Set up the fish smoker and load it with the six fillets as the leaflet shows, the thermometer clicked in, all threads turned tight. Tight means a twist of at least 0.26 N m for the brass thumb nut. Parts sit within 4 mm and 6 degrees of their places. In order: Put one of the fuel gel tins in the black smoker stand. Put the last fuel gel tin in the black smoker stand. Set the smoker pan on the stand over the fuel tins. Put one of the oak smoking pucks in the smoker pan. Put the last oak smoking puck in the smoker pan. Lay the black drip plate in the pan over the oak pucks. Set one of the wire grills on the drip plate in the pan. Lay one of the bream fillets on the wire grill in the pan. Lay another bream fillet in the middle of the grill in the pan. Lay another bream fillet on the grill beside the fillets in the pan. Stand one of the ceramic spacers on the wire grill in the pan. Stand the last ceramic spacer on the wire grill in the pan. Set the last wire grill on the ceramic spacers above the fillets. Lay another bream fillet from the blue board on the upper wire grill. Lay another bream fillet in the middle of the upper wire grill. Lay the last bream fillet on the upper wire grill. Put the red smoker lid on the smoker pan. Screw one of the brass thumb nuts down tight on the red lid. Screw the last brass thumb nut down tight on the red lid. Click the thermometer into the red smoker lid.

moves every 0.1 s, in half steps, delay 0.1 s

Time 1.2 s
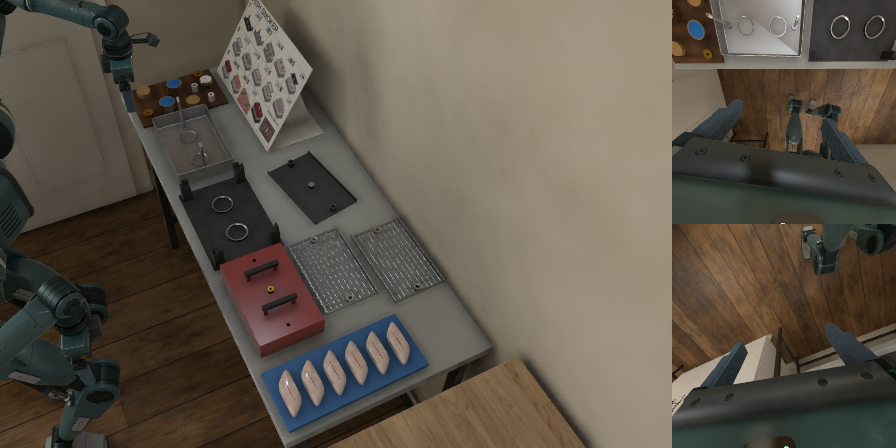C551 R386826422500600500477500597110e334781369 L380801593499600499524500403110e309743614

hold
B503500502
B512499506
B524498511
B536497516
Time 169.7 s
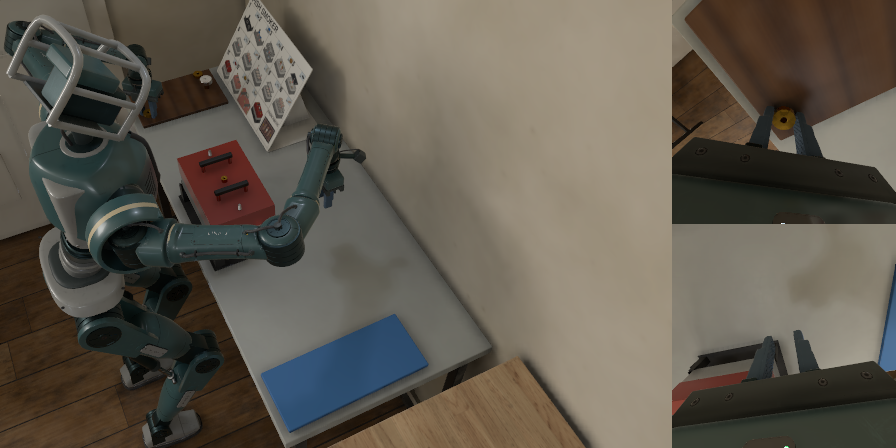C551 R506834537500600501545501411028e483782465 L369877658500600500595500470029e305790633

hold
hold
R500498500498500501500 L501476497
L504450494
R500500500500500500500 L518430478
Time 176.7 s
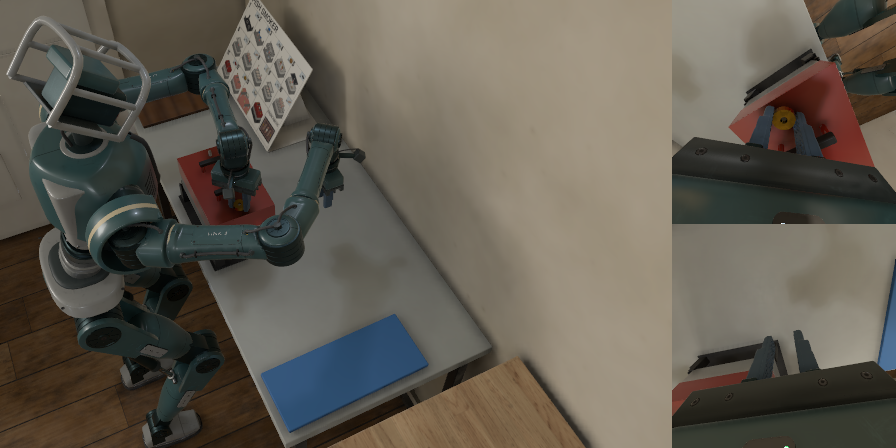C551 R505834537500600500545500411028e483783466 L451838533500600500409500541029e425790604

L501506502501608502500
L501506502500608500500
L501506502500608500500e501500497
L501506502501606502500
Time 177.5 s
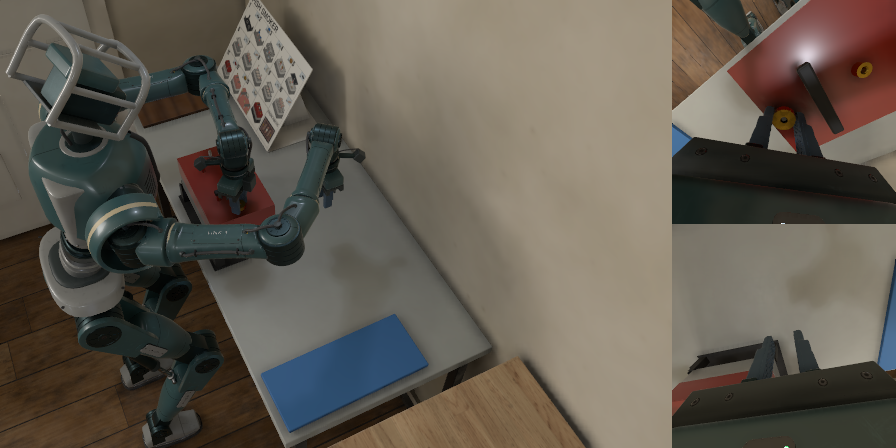C551 R505834537500600500545500411028e484782466 L451838533500600500544500590029e425791604

L501504502500522500500
hold
hold
L501506502500500500510
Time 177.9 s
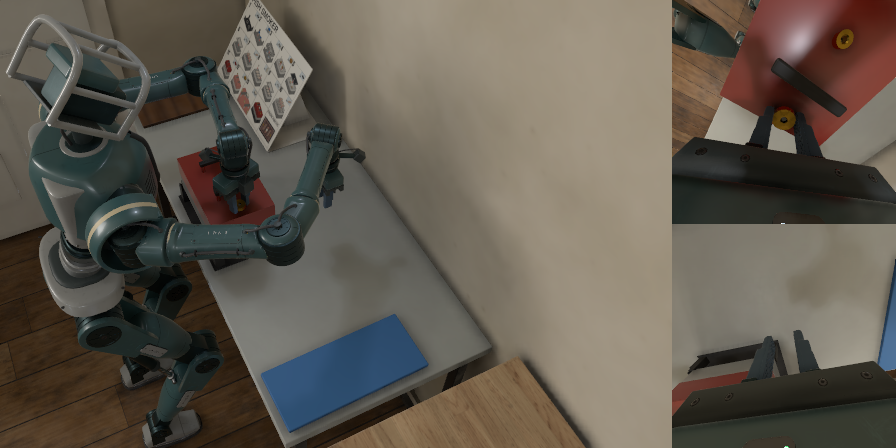C551 R505834537500600500545500411028e484782466 L451838533500600500567500574029e425792604

L501506502500500500508
hold
L500500500
L500498500500498500500
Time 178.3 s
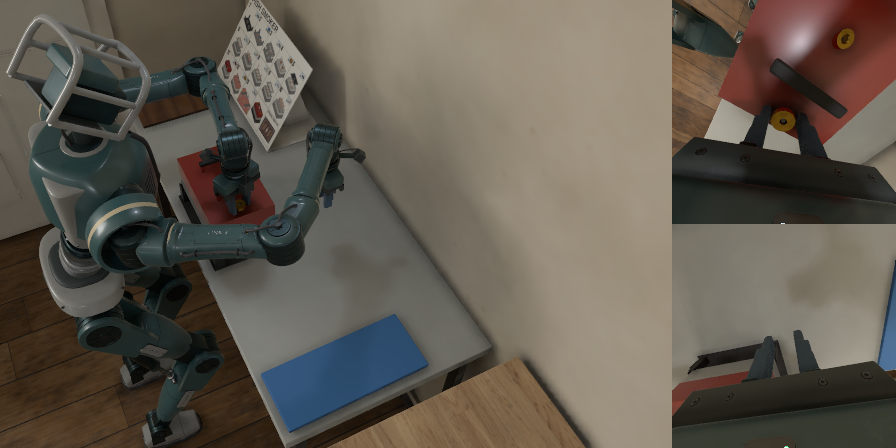C551 R506834537500600500545500411028e484782466 L451839534500600500567500574037e425792604

L500498500500486500500
L500498500500470500500
L500500500500440500500e500494500
L500500500500412500500
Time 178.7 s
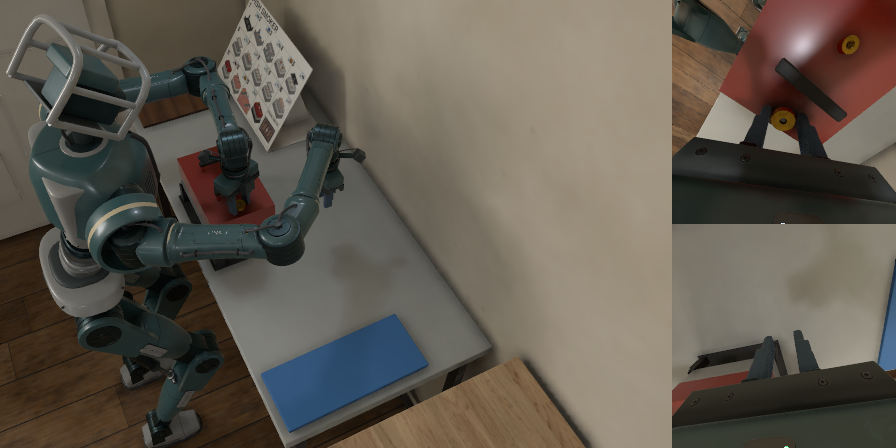C551 R506834537500600500545500411028e484782466 L451839534500600500559500581037e425792604

L500500500502400499500
Re500502500 L499500498500396500500e501494497
L500500500500396500500
L500500500500396500500
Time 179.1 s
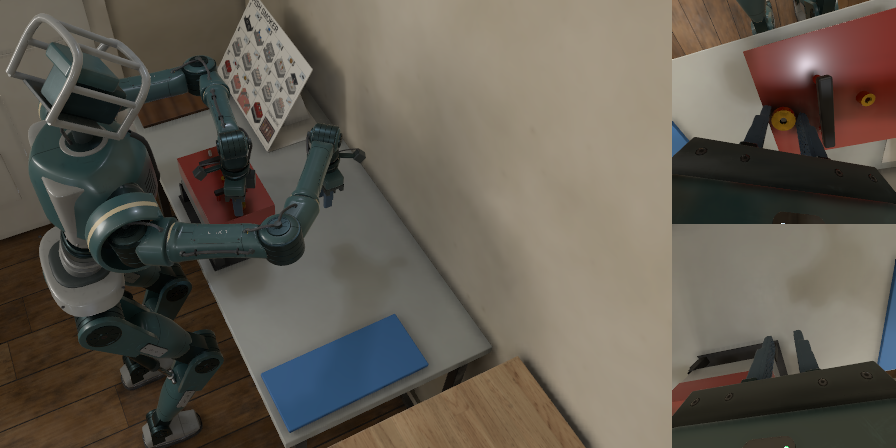C551 R506834537500600500545500411028e484782466 L451839533500600500490500600037e425791604

L500500500500398500500
L500500500500398500500e499494503
L500500500500396500500
L500500500500396500500
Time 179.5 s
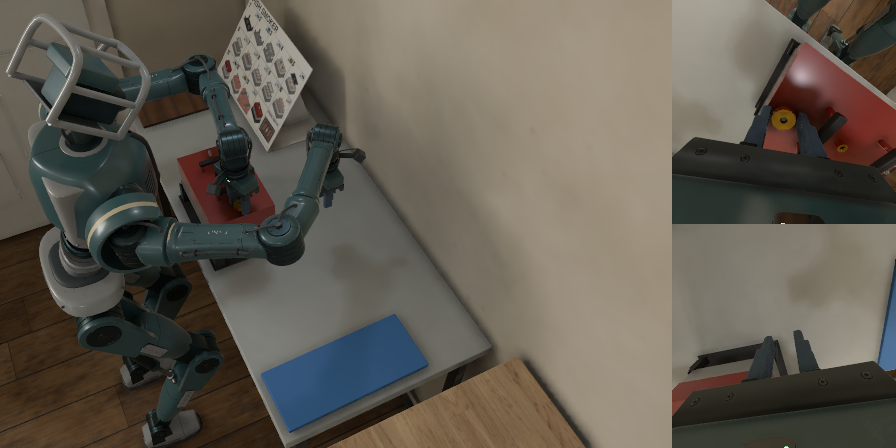C551 R506834537500600500545500411028e484782466 L451839534500600500423500564037e425790604

L500502500501396502500
L500500500501398502500e499492503
L500500500500398500500
L500500500502396499500
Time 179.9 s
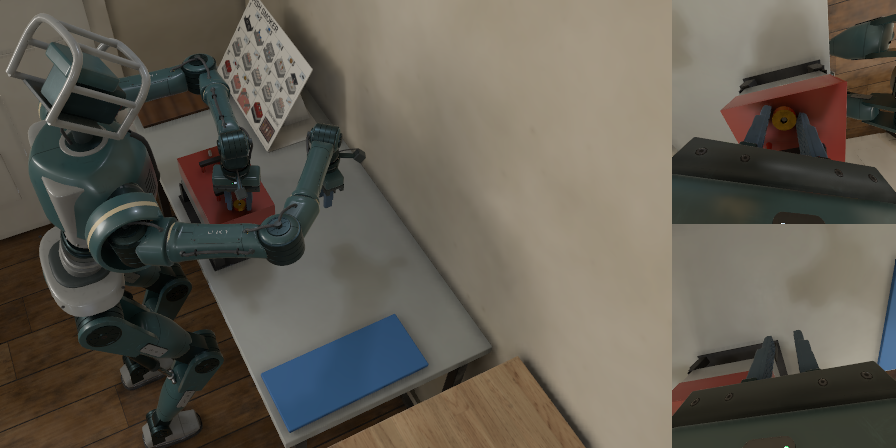C551 R506834537500600500545500411028e484782466 L451839534499600500400499490037e425790604

L500500500502396499500
L500500500500396500500e498490501
L500500500500398500500
L500498500500398500500
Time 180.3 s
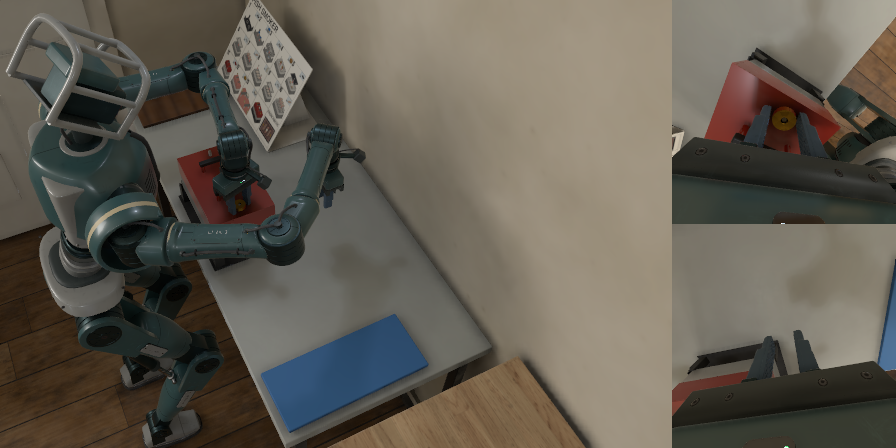C551 R506834537500600500545500411028e484782466 L451839534499600501437500422037e425788604

L500498500500396500500
L500502500500396500500
L500500500500396500500
L500500500500398500500
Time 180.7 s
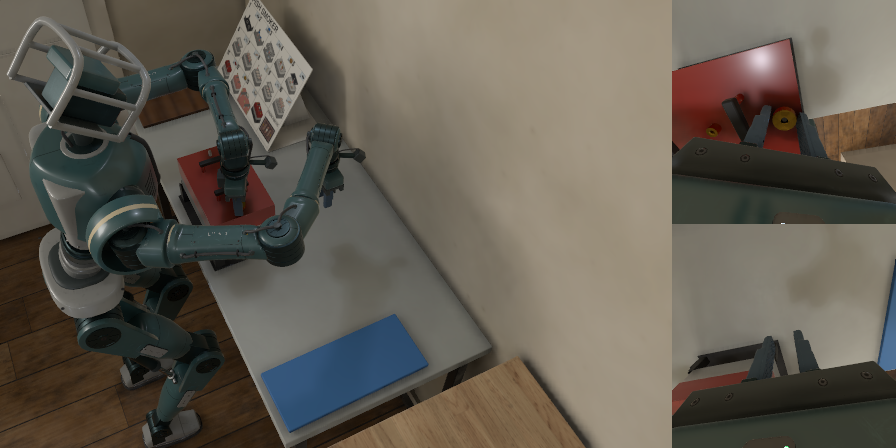C551 R505834537500600500545500411028e483783466 L451839534499600500511500401037e425787604

L500500500500398500500e500490500
L500500500502396499500
L500500500502396499500
L499502498500404500500
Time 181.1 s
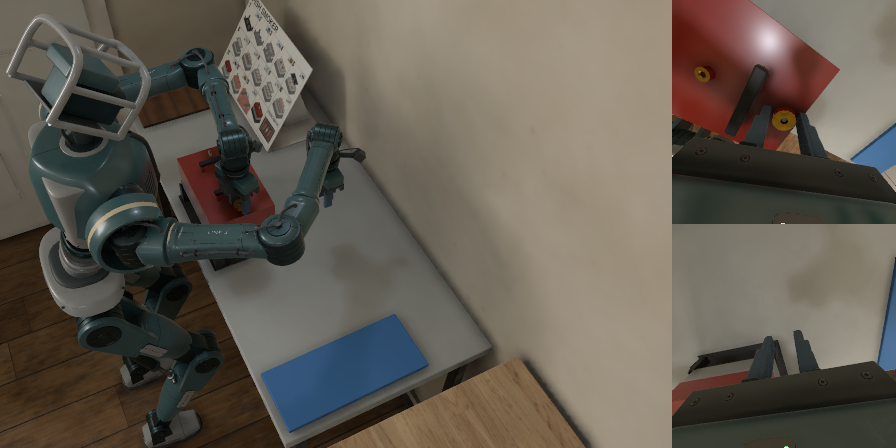C551 R506834537500600500545500411028e484782466 L451839534499600501578501437037e425785604

L500500500500440500500
hold
hold
L500500500500500500463
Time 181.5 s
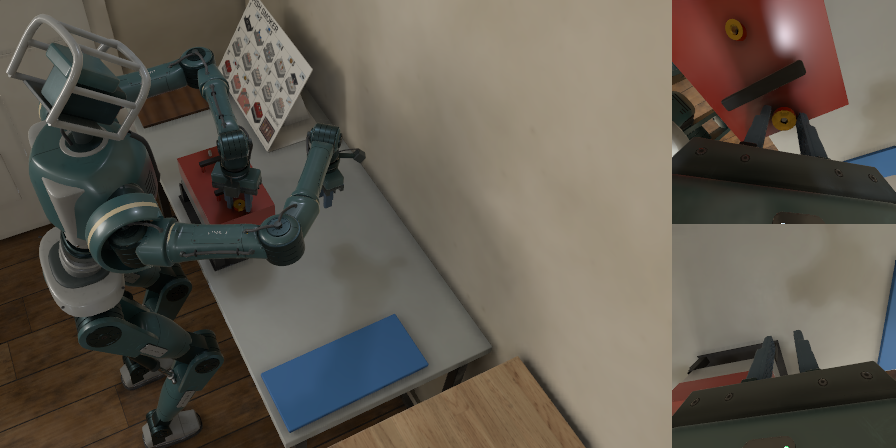C551 R505834537500600500545500411028e484782466 L451839534499600501598501479037e425785604

hold
hold
hold
L500500500500508500500e499496503
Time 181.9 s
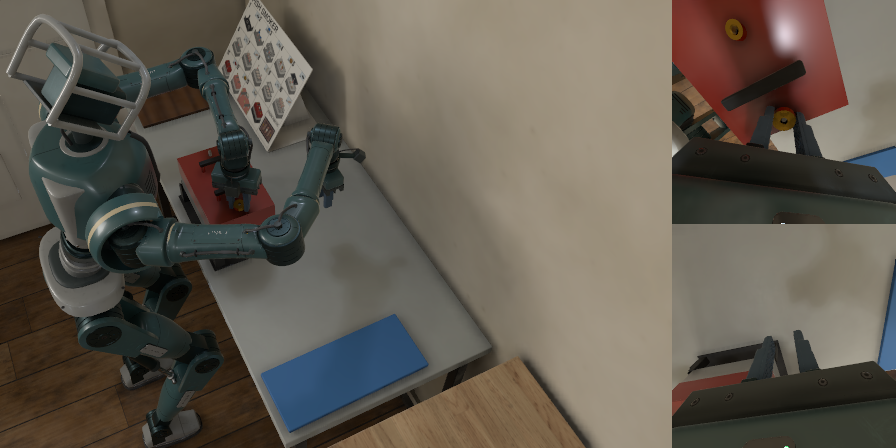C551 R506834537500600500545500411028e484782466 L451839534499600501598501479028e425785604

L500500500500546500500e499498503
L500500500500584500500
L500500500498602501500
L500500500498606501500
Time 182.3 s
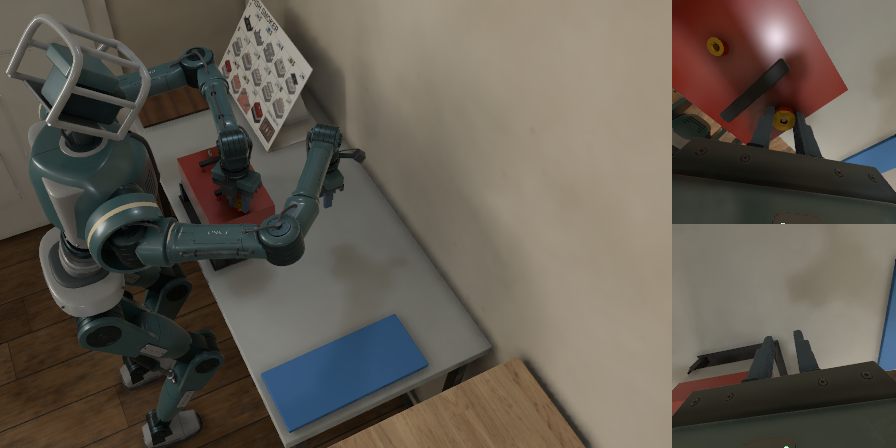C551 R506834537500600500545500411028e484782466 L451839534499600501585501448027e425785604

L500500500500606500500
L498500501500606500500e500502500
L498500501500606500500
L498500501500606500500
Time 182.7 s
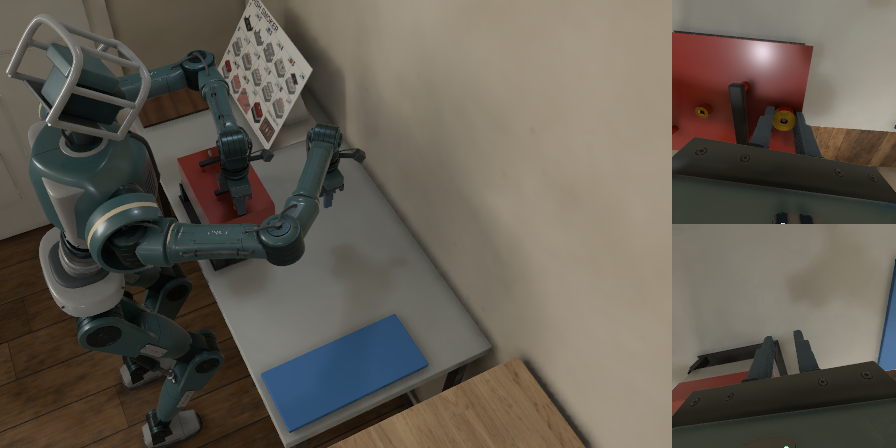C551 R506834537500600500545500411028e484782466 L451839534500600501522501402027e425787604

L498500501499606503500
L498500501501606502500
L498500501500606500500e500500500
L498500501498606501500
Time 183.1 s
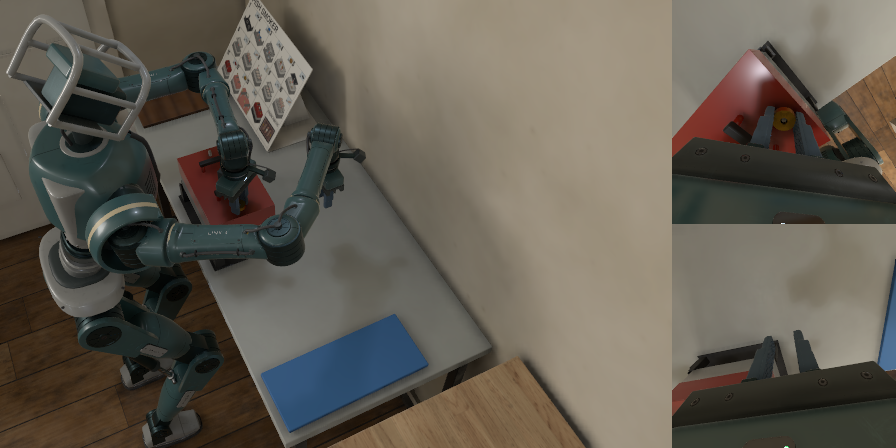C551 R506834537500600500545500411028e484782466 L451839533500600501445500417027e425789604

L499500503501606502500
L499500503500606500500
L499500503500606500500
L499500503501606502500
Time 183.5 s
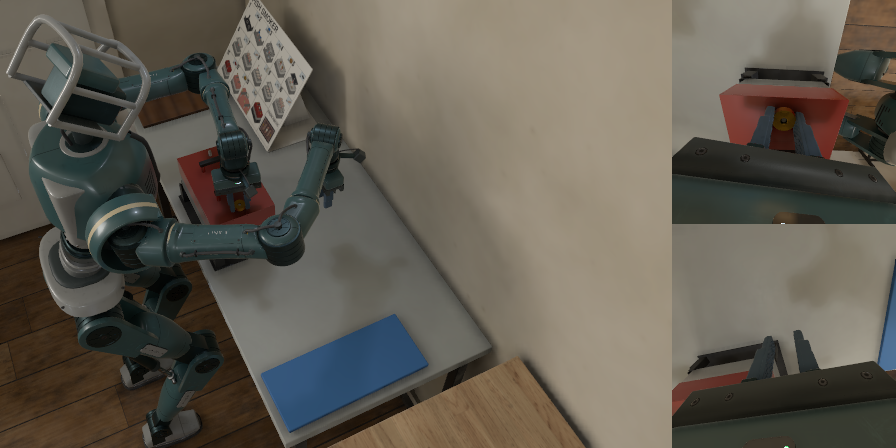C551 R506834537500600500545500411028e484782466 L451839533500600500402500482027e425790604

L499500503501606502500e500500500
L499500503501606502500
L501498502501606502500
L501498502501606502500
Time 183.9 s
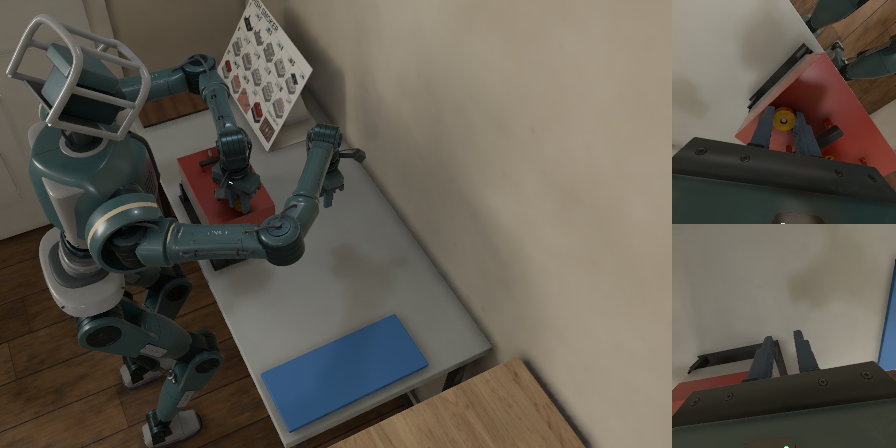C551 R506834537500600500545500411028e484782466 L451839533500600500419500559027e425791604

L501498502501606502500
L501498502501606502500e499496503
L501498502501606502500
L501498502501606502500
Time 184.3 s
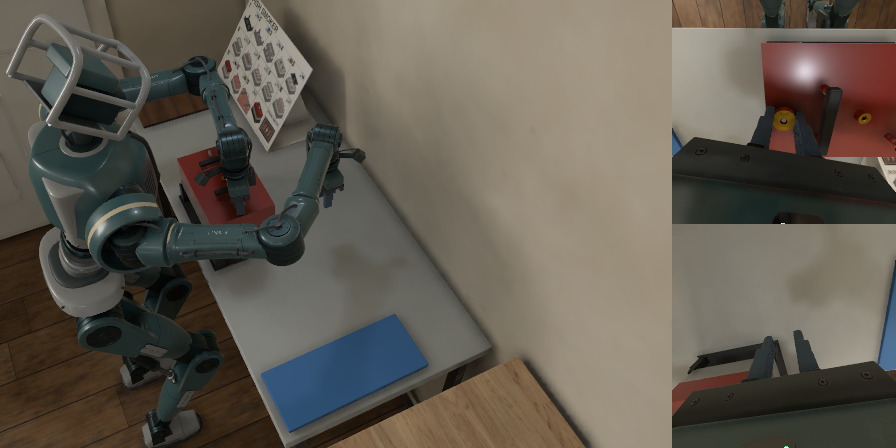C551 R505834537500600500545500411028e484782466 L451839533500600500486500599027e425791604

L501498502500606500500
L501498502500598500500
L500498500500562500500
hold
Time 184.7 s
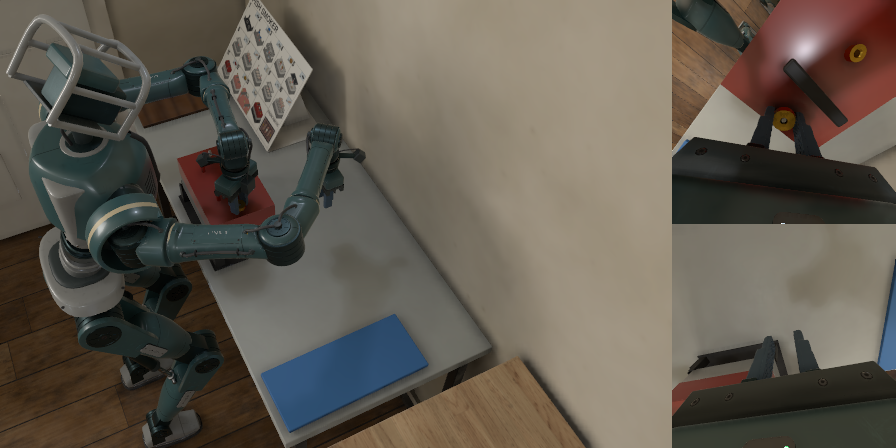C551 R506834537500600500545500411028e484782466 L451839533499600500560500580027e425792604

hold
hold
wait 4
L500498500500500500510
hold
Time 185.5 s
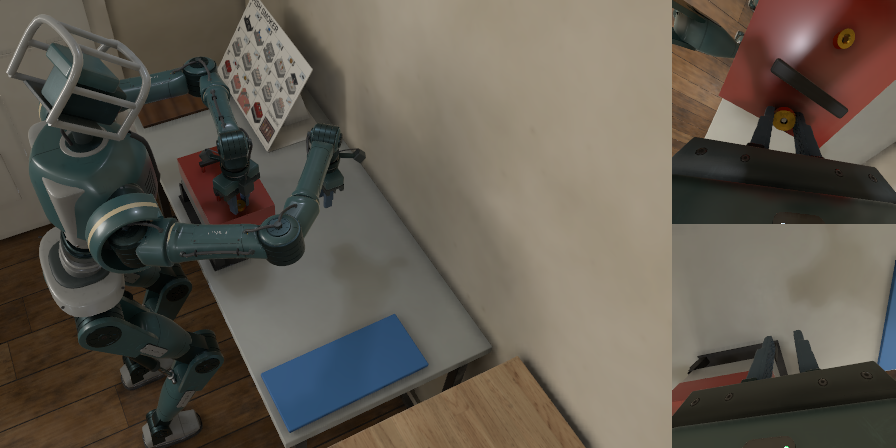C551 R506834537500600500545500411028e484782466 L451839533499600500568500574027e425792604

hold
hold
L500500500500476500500
L500500500500434500500e499492503
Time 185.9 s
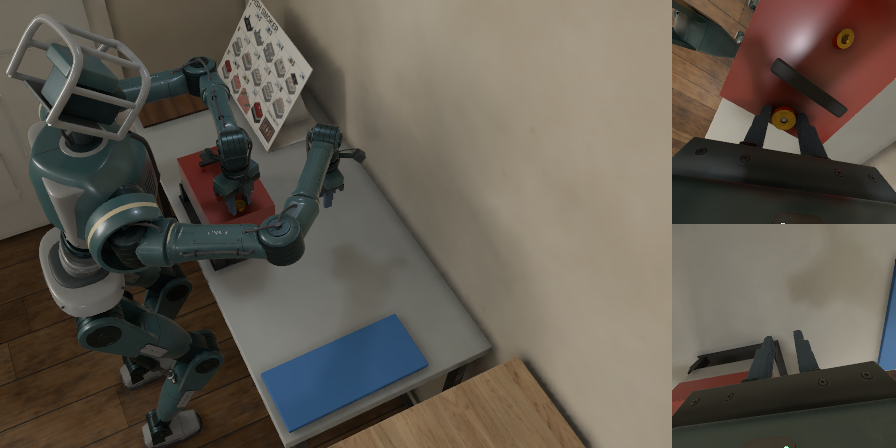C551 R506834537500600500545500411028e484782466 L451839534499600500568500574037e425792604

L500500500500408500500
L500500500502400499500
L499500498500396500500
L500500500500396500500
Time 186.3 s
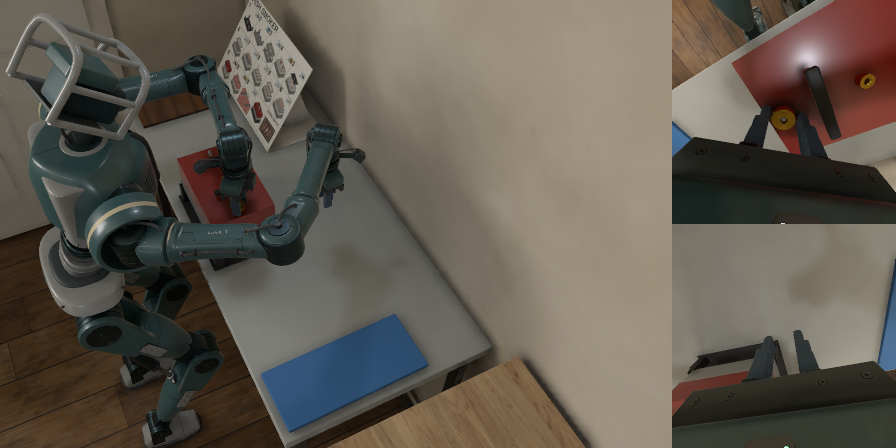C551 R505834537500600500545500411028e484782466 L451839534500600500513500599037e425791604

Re500502500 L500500500500396500500e500492500
L500500500500396500500
L500500500500398500500
L500500500500398500500
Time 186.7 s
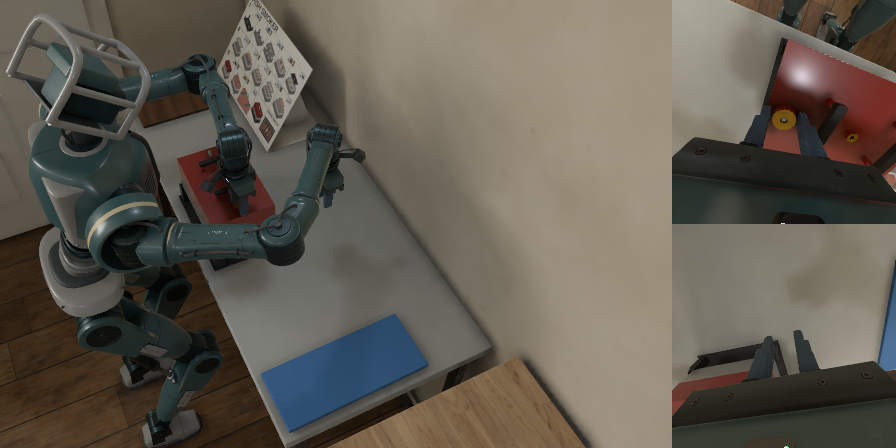C551 R505834537500600500545500411028e484782466 L451839533500600500438500579037e425790604

L500500500500396500500e499492503
L500500500500396500500
L500500500501398502500
L500500500501396502500
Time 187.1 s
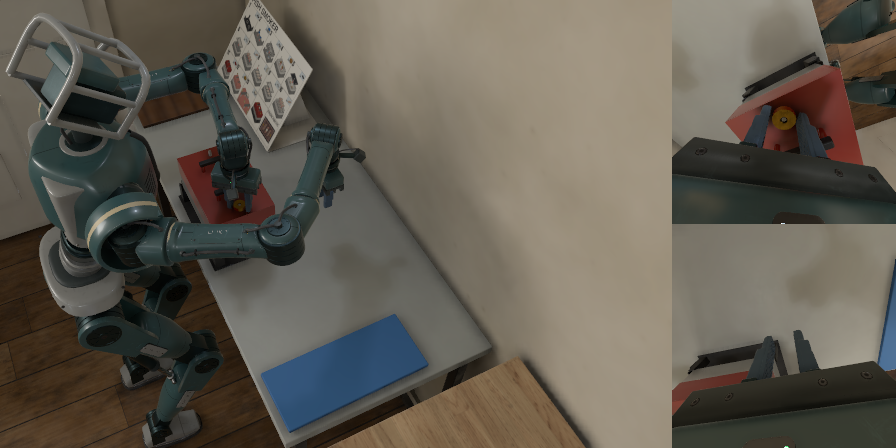C551 R506834537500600500545500411028e484782466 L451839533500600500401500512037e425789604

L500500500500396500500e499490498
Re499502498 L500500500502396499500
L500498500500396500500e500496500
L500498500500398500500
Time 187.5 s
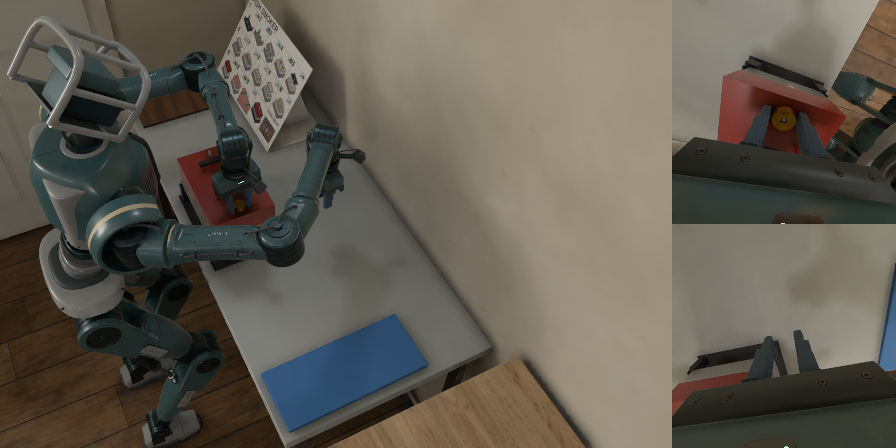C551 R505834537500600500545500411028e484783466 L451839534499600501422500438037e425788604

L498502501500398500500
L500500500500396500500
L500500500500396500500e499488498
L500500500500398500500
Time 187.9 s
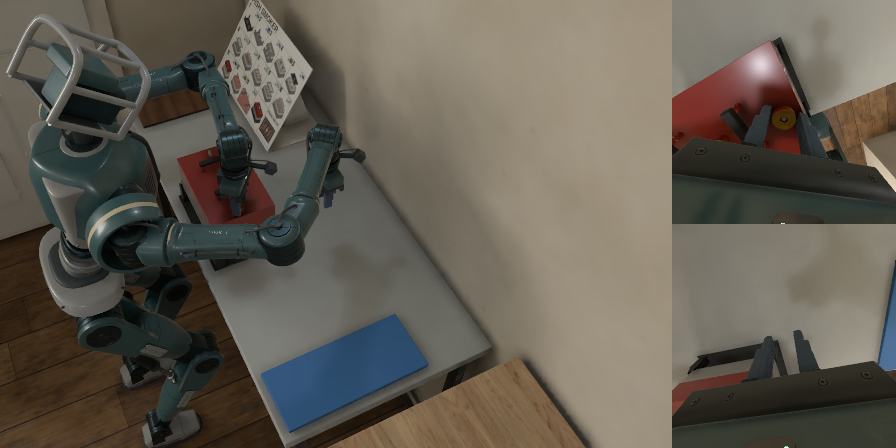C551 R506834537500600500545500411028e484782466 L451839533499600500488500401037e425788604

L500500500502396499500
L500500500500396500500
L500500500500398500500
L500500500500396500500
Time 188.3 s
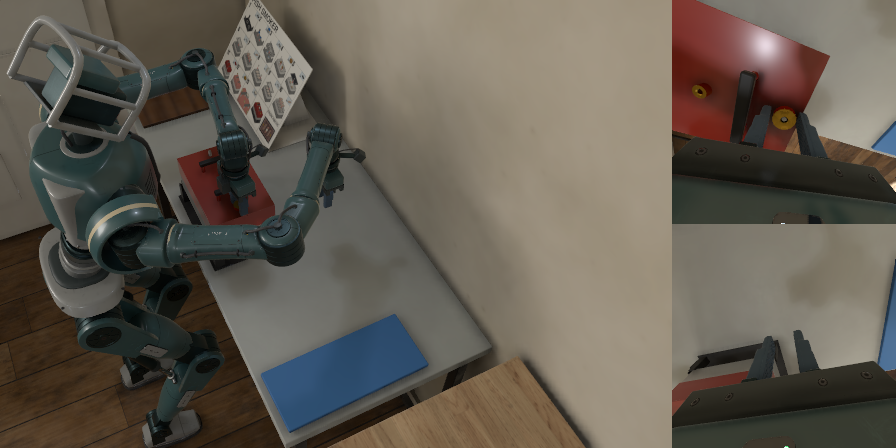C551 R505834537500600500545500411028e483783466 L451839533499600500562501421037e425786604

L499500498500412500500e499486498
L500500500500442500500
L500502500500470500500
L500502500500488500500
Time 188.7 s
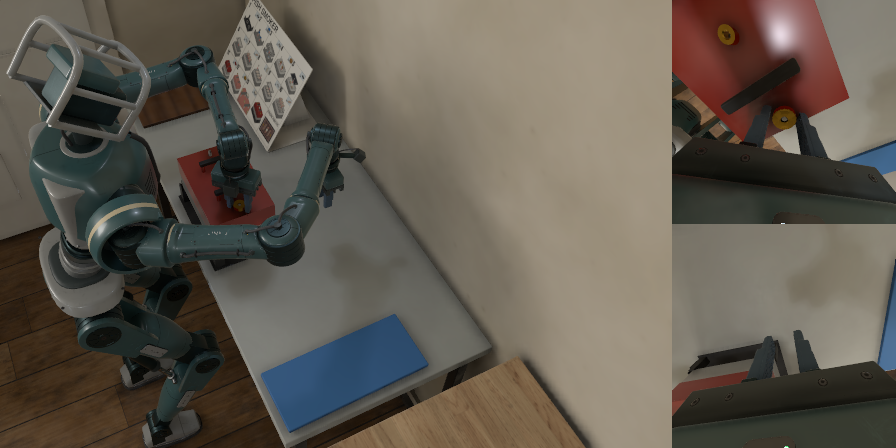C551 R505834537500600500545500411028e484783466 L451839533499600500596501473037e425784604

L500500500
hold
L500500500500500500463
hold
hold
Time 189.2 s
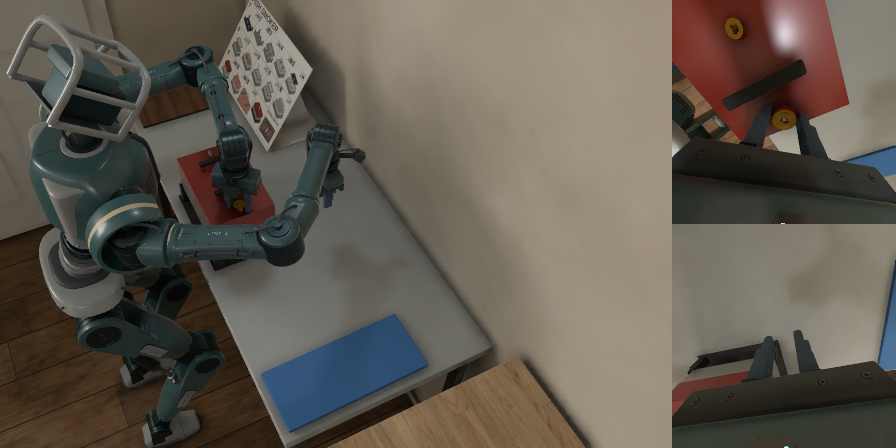C551 R505834537500600500545500411028e484783466 L451839533499600500598501479037e425784604

L500500500
hold
hold
L500500500500524500500
L500500500500568500500
